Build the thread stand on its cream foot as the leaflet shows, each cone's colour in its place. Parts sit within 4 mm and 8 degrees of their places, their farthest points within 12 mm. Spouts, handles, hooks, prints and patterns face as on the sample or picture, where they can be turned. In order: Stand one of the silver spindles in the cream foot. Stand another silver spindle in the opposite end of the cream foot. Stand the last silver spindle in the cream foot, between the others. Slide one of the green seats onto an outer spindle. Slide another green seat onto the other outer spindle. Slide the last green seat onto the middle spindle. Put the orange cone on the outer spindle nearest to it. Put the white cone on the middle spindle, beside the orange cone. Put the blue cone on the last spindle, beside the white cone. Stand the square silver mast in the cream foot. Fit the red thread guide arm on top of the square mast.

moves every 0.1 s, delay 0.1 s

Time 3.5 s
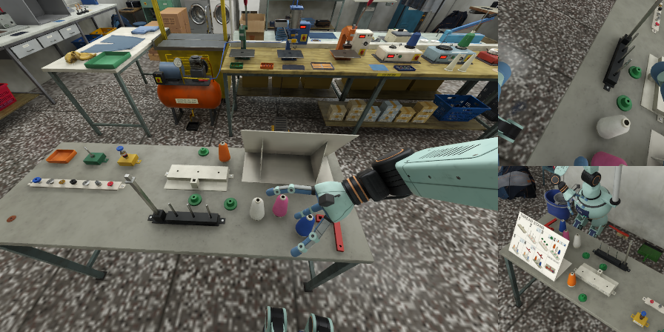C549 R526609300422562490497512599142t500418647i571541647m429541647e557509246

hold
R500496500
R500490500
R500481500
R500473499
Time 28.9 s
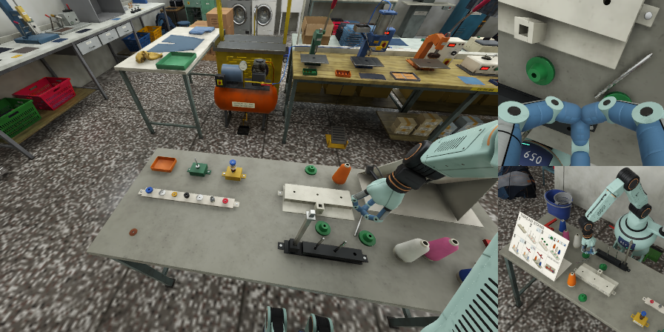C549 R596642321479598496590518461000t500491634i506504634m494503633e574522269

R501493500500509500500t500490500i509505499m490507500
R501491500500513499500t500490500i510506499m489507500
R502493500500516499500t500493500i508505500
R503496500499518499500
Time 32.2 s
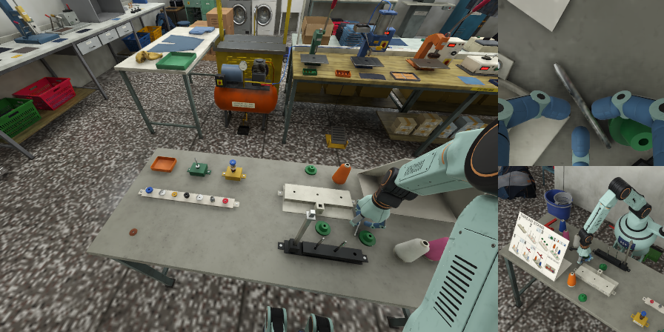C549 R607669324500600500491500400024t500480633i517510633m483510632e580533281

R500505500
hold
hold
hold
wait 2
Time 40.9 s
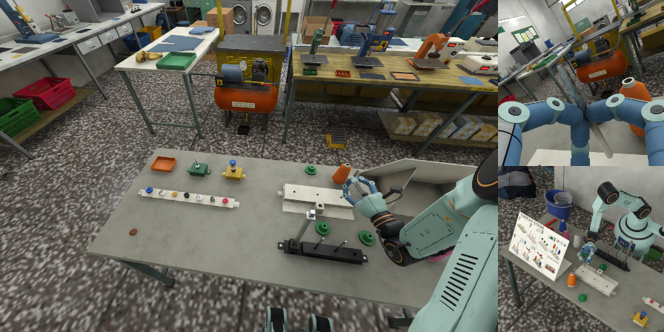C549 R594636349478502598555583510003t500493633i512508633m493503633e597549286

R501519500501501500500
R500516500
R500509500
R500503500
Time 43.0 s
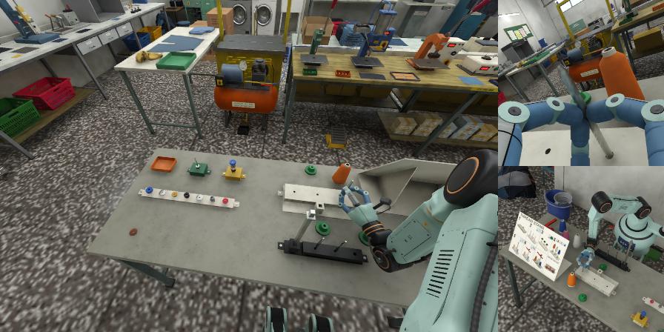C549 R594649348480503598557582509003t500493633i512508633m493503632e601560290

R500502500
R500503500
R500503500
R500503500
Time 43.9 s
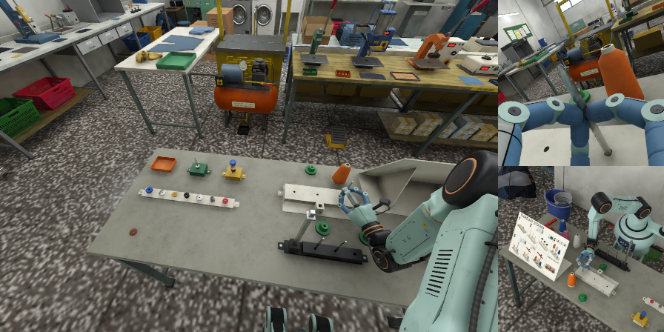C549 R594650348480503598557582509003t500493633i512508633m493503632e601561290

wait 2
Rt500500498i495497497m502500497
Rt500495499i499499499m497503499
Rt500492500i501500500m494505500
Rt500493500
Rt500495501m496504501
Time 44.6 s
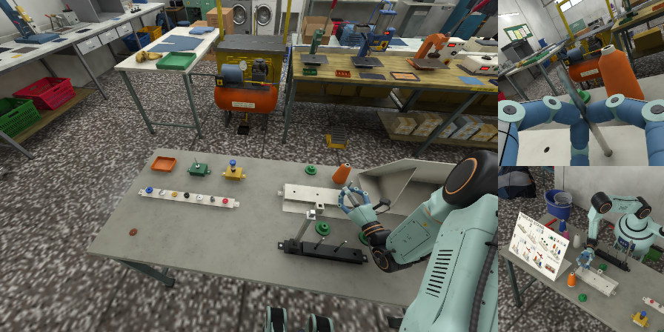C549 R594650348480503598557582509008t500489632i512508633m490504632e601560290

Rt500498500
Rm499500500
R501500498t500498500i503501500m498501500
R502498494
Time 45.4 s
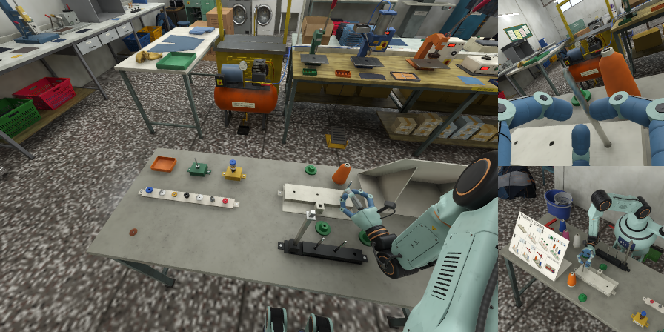C549 R595647344480503598557582509019t500482632i516509633m485509633e602558288

R502474489
R502471489
R501472490
R501479493
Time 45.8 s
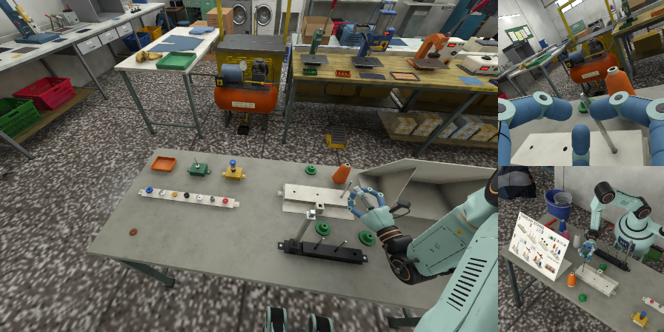C549 R596636339480503598557582509020t500482632i516509633m485509633e601548282

R501486496
hold
R500499500
hold
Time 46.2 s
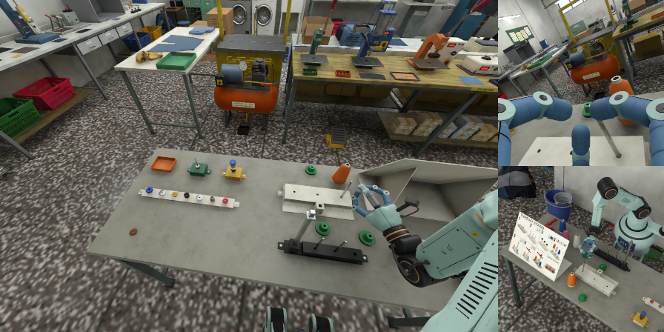C549 R596631337480503598556582509020t500482632i516509633m485509633e599542278

hold
Rt500499501i501501501m499501501
Rt500488509i510506509m489506509
Rt500467516i530518516m470517516
Rt500450514i542525514m457525514
Rt500450505i542524506m458524506
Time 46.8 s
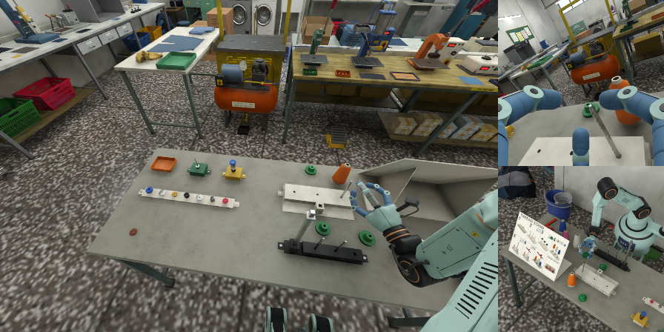C549 R596631337480503598556582509058t500462645i532518645m468518645e599542278

Rt500465499i531518499m469518499
Ri517510497m483510497
hold
hold
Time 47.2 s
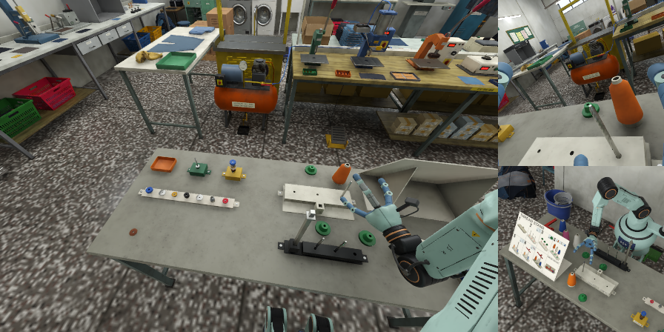C549 R596631337480503598556582509142t500419647i569540647m431540647e599542278

R495497502500497499500t500510500i493496500m508496500
R489494504500493499500t500513500i490494500m510494500
R481491505499488499500m510494499
R475490506499485498500t500508499i492495499m509495499
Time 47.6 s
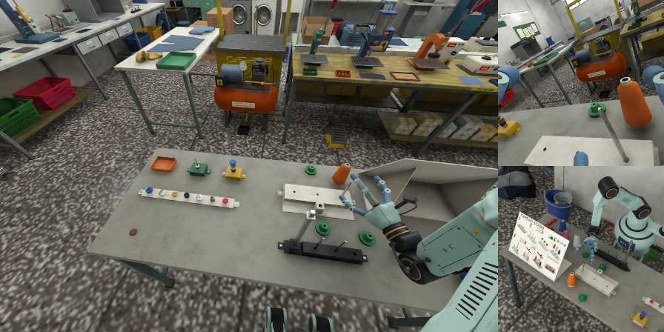C549 R593629339473503596556581513127t500429647i562536648m438536647e598541277

R472490506499483497500t500506499i492495499m509495499
R471491504499482496500i491495499m511494500
R473493502499482496500t500505500i490494500m511494500
R474493500499482495500t500507500i489494500m511493500
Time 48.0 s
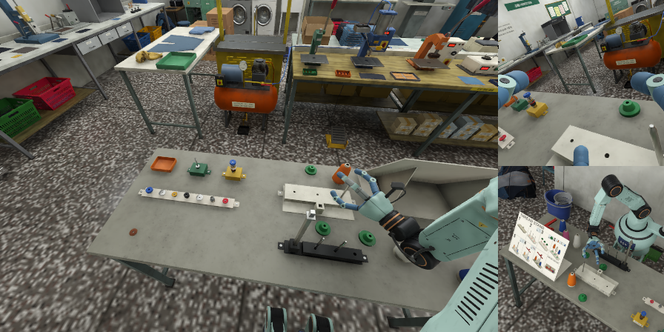C549 R580625340450506586555579527107t500436646i553530646m449530646e593536276

R475495498499482494500t500508500i489494500m511494500
R477496497499482494500t500508500i490494500m511494500
R479498496498482493500t500508500i490494500m510494500
R481499495498483492500t500508500i490494500m510494500
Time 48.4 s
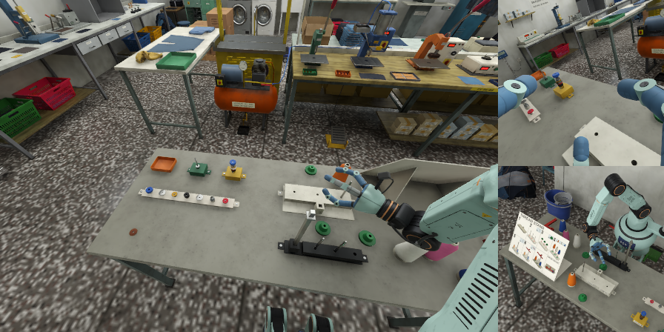C549 R569623339429513569553575540082t500445646i541524647m461523646e589533276

R483499494498483492500t500509500i490494500m510494500
R485501493498484492500t500512500i490494500m510494500
R488502492499484491500t500512500i490494500m510494500
R490502492499484489500t500512500i490494500m510494500
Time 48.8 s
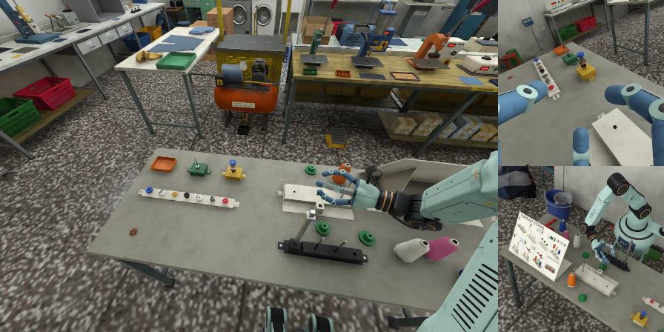C549 R561623336416524549550570551056t500457647i529517647m473516646e585531275

R492503492499485489500t500512500i490494500m510494500
R494504493499485489500t500512500i491495500m504498500
R497505494499485488500t500512500i495497500m504498500
R500505494499486488500t500512500i496498500m502499500
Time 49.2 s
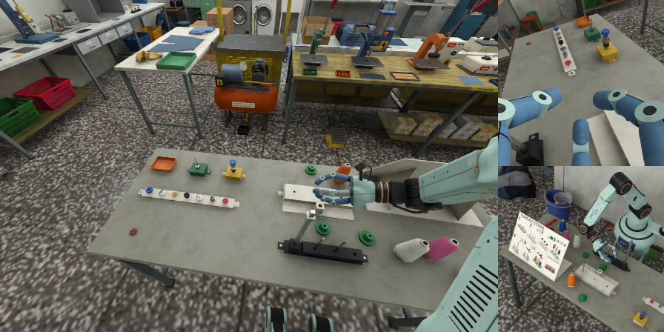C549 R558625332413539529548562562031t500471647i518511647m482511647e582529275

R502505494500486488500t500507497i489494495m512493495
R504505495500487487500t500504500i499499500m501499500
R507505497500487486500t500508497i489494495m511494495
R508505498501488487500t500517492i482489488m518490488
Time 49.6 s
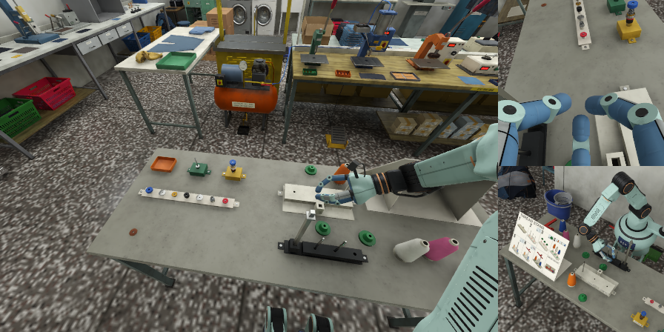C549 R559628329418556511545553571016t500481645i512507645m488507645e579527274

R511505499501488486500t500501500i499500500m501500500
R513504501501488486500t500494503i509506504m491505504
R514503503502488485500m490507506
R515502504502489485500
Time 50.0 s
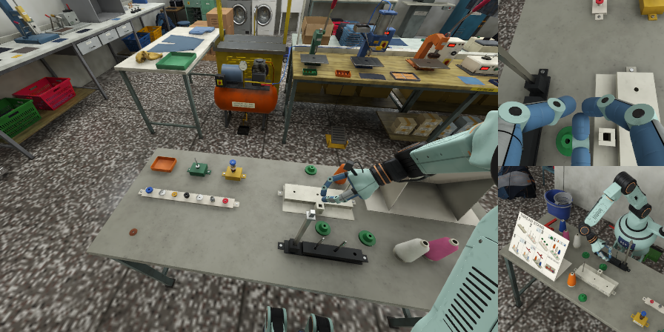C549 R565631329430572497541543580012t500484645i511506644m489506644e576526274

R516501506503490485500t500499501
R518500508503490485500m499501500
R520498509503490485500
R520497511504490484500
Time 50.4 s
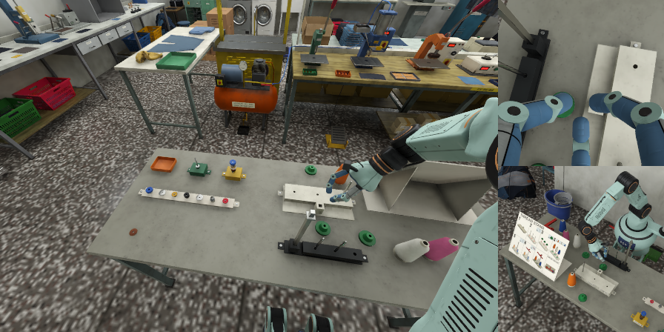C549 R573631331449585491536531588020t500481647i515509646m484509647e573525274

R521496514505490484500
R521494515505490484500
R521492517505491484500
R520491517506492485500
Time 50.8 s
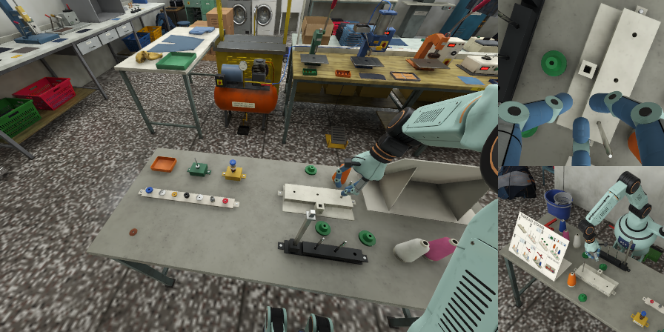C549 R583629337472596491527517595021t500482647i515509646m484509646e571524274

R520490518506492485500
R519489519506492485500
R515493516505494488500
R511500511504496492500
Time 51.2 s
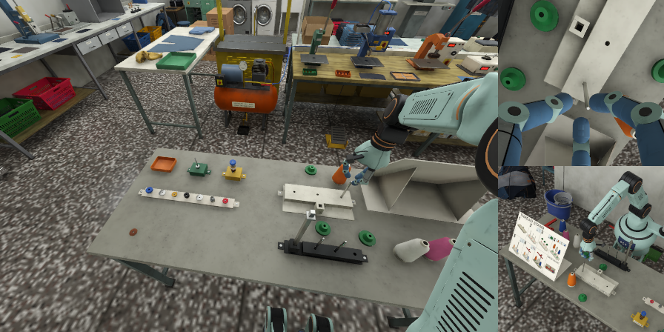C549 R592625345494600498518503598021t500482647i515509646m484509646e569524273

R506508507502498495500
R503512503
R501509501500499499500
hold
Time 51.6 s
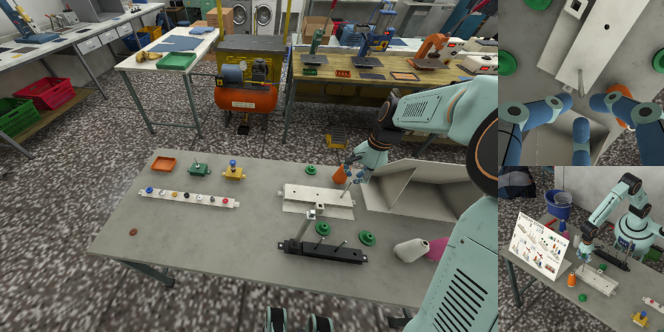C549 R595629348500600500515500599021t500482647i515509646m484509646e568525275

hold
hold
R500505500
R500511500501501500500
R500517500
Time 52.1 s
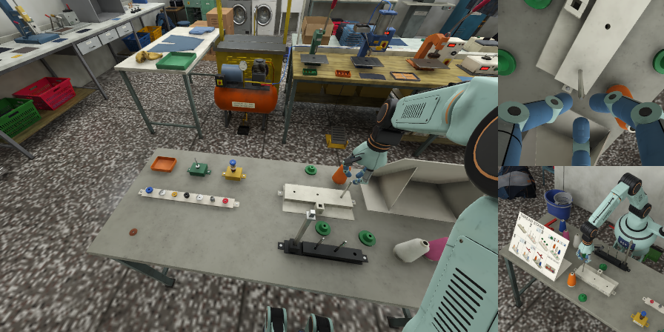C549 R595630348500600500514500599021t500482647i515509646m484509646e569525275

R501519500
R501522501
R502523500
R502519500
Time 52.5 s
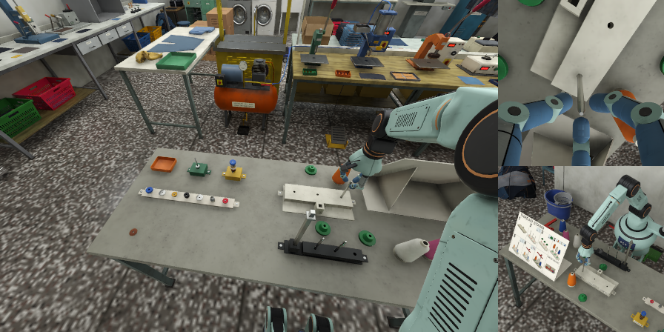C549 R595639348500600501515499599021t500482647i515509646m484509646e570529279

R501513500
hold
R500501500
Rt500505500i497498501m504498500
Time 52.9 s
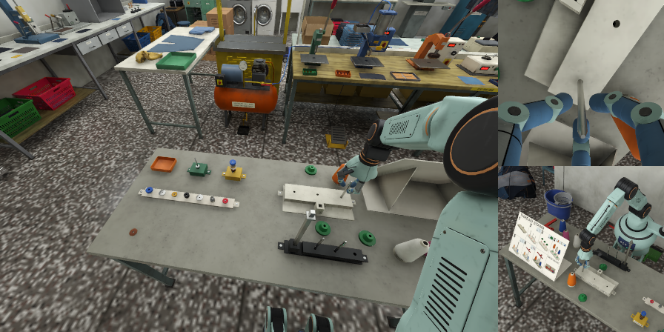C549 R596644348500600501515499599021t500482647i515509646m484509646e571530281

hold
Rt500505500i496497500m504497500
Rt500505500i495497500m504497500
Rt500505500i495497500m504497500
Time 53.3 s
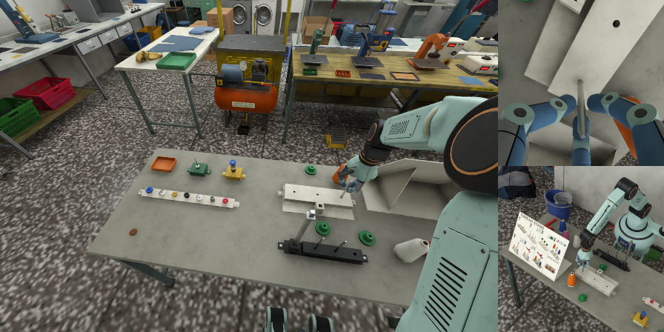C549 R596644348500600501515499599013t500486647i513508647m487508647e571530281

Rt500505500i495497500m504498500
Ri495497500m505498500
Rt500502499i498498498m501499499
Rt500505497i493495495m506496496
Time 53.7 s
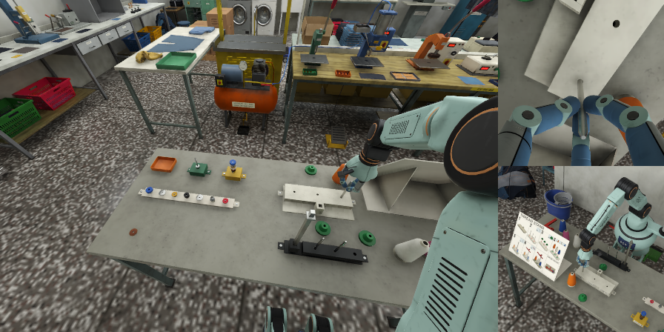C549 R596644348500600501515499599005t500490647i509506648m491505648e571530281

Rt500509495i488493492m511493493
Rt500512493i485491490m514492491
Rt500511494
Rt500507496i490494494m509495495
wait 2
R500501499t500512493i484491490m515492490
R501503498t500518489i477487483m522488484
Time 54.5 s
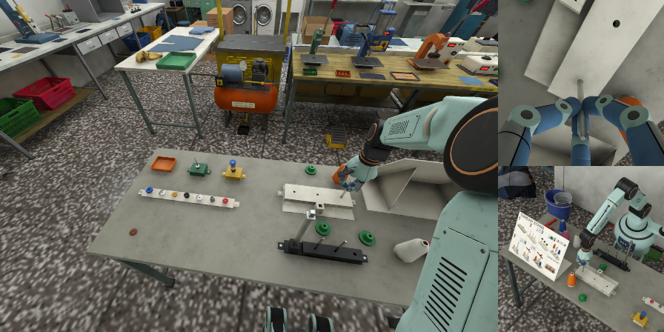C549 R596644348500600501515499599003t500491646i509505647m491504646e571530281

R502505498
R502506499t500519489i475486481m524487482
R501508500t500521487i472484478m527486479
R500508500500500500500t500524484i470483474m530484475
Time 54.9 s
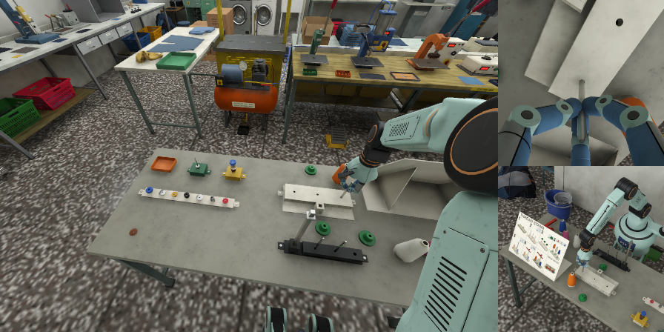C549 R596646348500600501515499599001t500492645i508505646m492504646e571530281

R499508500m530484474
R500508500
R500509500i470482474
R500508500
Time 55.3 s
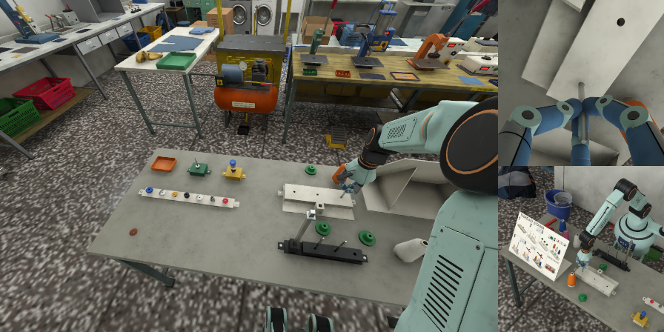C549 R596648348500600501515499599001t500493645i508505646m492504646e571531282

R500507499
R500507499
hold
R500500500
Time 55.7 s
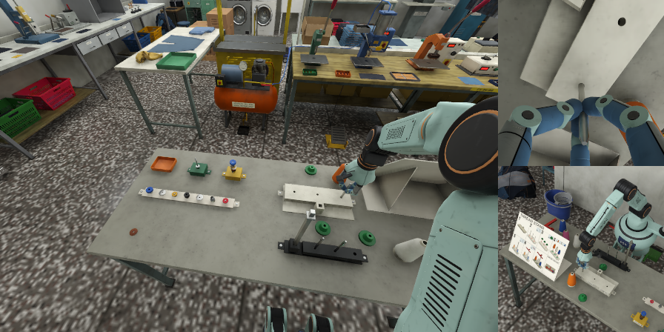C549 R596649348500600502515498599001t500493645i508505646m492503645e572532283

Rt500522486m531486475
Rm529489477
hold
hold
Rt500518487
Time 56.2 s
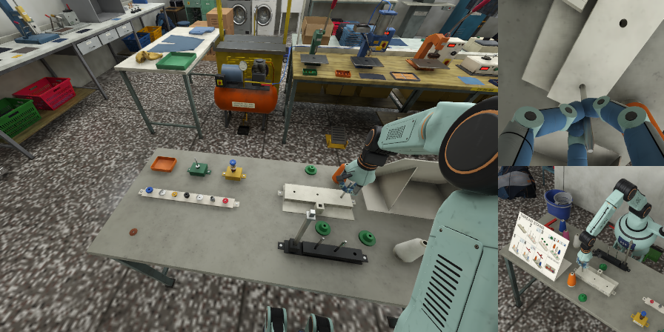C549 R596649347500600501515499599000t500497643i506504645m491499645e572532282

R500500500
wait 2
Rm530488476
R500500500
hold
Rm530489476
Rt500517487i473484475m529489476
Ri473485475m528489476
R501500501t500510492i480489483m521493484
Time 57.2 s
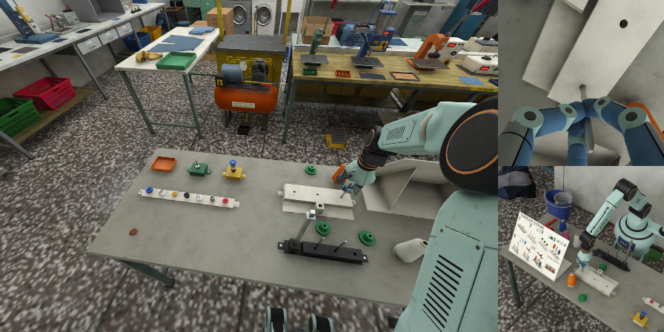C549 R596649347500600501515499599000t500497643i506504645m491499645e571531282

R501500502t500495499i497499495m504502496
R501496504t500483503i511507501m491510502
R501490505t500482504i513509503m489511504
R501484505m490510504
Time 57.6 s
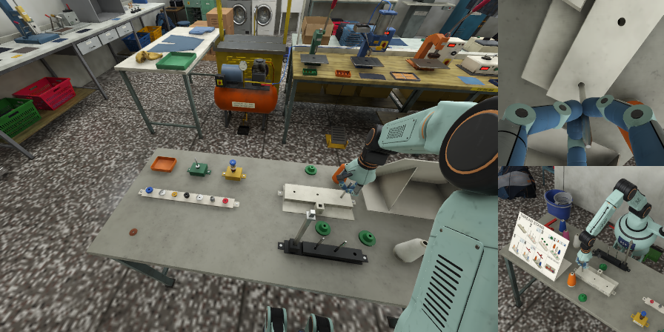C549 R596647348500600501515499599009t500488643i510506644m487503645e571531282

R501481504t500494502i506504502m495506502
R501480502499500500500t500499500i502500500m500503500
R501479501i500499500m502501500
R500481500t500501500
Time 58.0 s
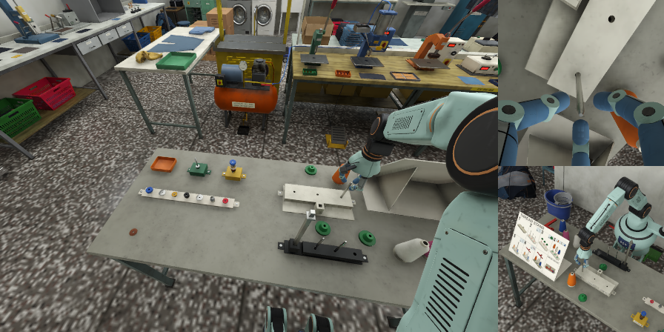C549 R597639350500600500515500599028t500479646i518512647m481511647e571529280

R500486500t500501501i499499500m501499500
R500492500
Rm501499499
Rt500501500
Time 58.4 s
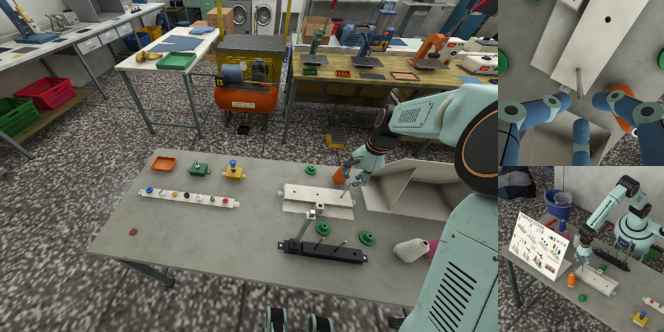C549 R597634350500600500515500599025t500480647i518511647m482511647e570527278

Rt500501500i499499499m502499499
Rt500505500i495496500m505497500
hold
R501500501t500505500
Rt500505500i495497500m505497500
Rt500505500i494497500m505497500
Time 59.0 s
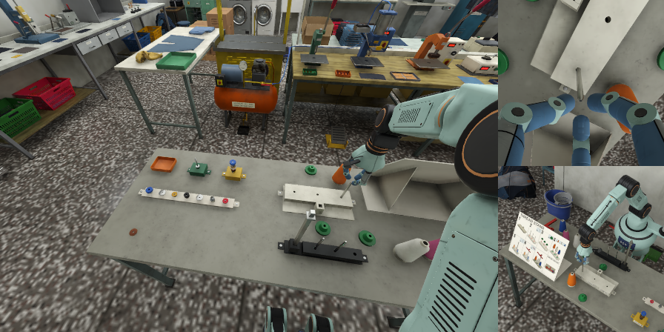C549 R597634350500600500515500599015t500485647i514508647m487508647e570528278

Rt500505500m505497500
Rt500505500i494497499m505497499
Rt500505500i494497499m505497499
Rt500505500m505497500
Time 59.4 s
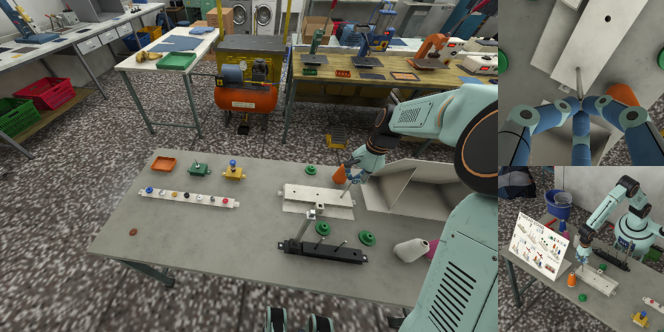C549 R597634350500600500515500599003t500491647i508505647m492505647e570528278

Rt500504498i494496497m505497497
Rt500505497i493496496m506496496
Rt500505497m507496496
hold
Ri493496497
R500502500
R500505500
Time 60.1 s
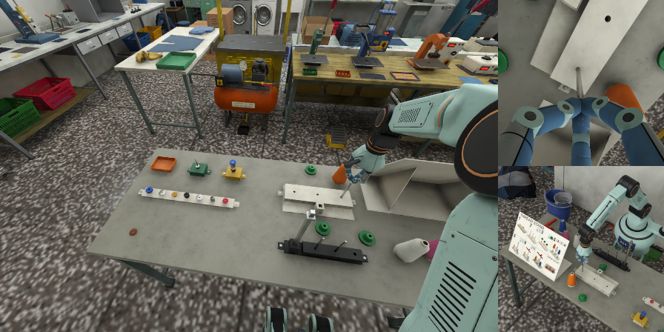C549 R597634350500600500515500599000t500492647i506504648m494504647e570528278

R500506500
R500506500
R500506500
R500506500
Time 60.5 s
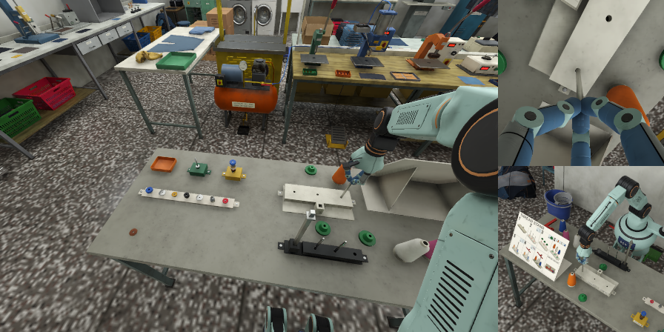C549 R597636350500600500515500599000t500492647i506503648m494504647e570528279

R500506500i494496496m506497497
R500506500t500506497i492495494m508495495
R500507500i492495495
R500509500
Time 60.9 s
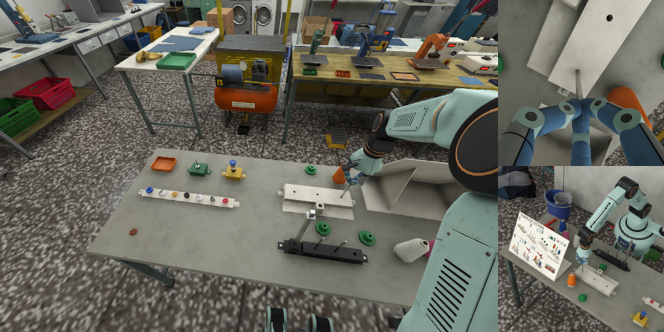C549 R597638350500600501515499599000t500494646i505503647m495503646e571529280

R500511499m507496496
R500500501500500500500
R500500500
hold
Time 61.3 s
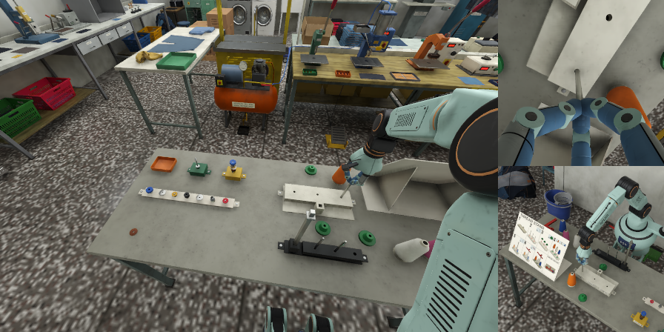C549 R597637350501600501515499599000t500494646i505503647m495503646e571529280

hold
hold
hold
R500495499
R500488499t500502498i495497496m504497497
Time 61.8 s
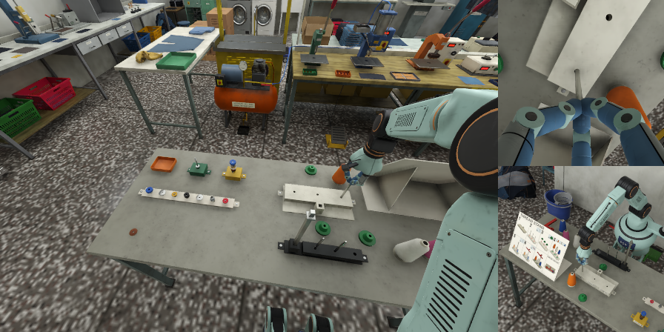C549 R597638350501600501515499599000t500494646i505503647m495504647e571529280

R500483499t500495500i503502498m496502499
R499482497t500489500i509506499m490505500
R495485488i509506499m490505500
R490490478
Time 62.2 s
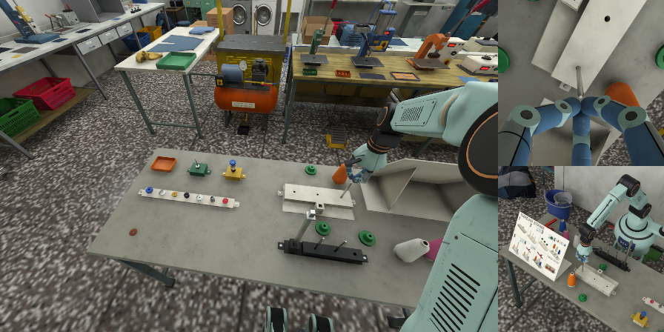C549 R597631349501600501515499599004t500489646i508505646m492505646e570526277

R486494468499500501500t500497500
R482497459
R481500456
R480501454
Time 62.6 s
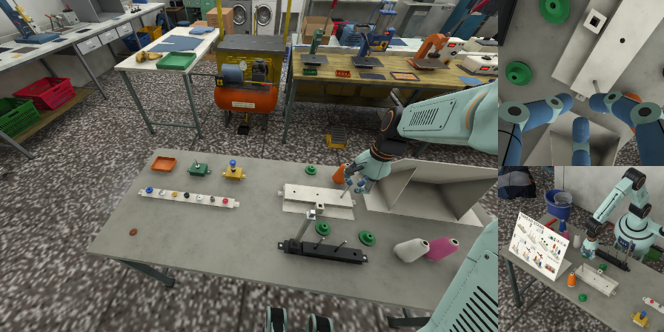C549 R591628336500600501515499599020t500482646i515509646m484509647e565518266

R480501454
R480501454
R480503454
R480504455
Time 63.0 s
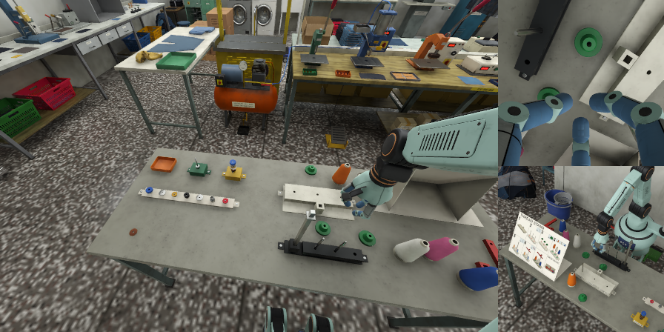C549 R581629313500600501515499599021t500482646i516509646m484509647e558509247

R482506460
R486509467499500501500
R491511478
R495511489
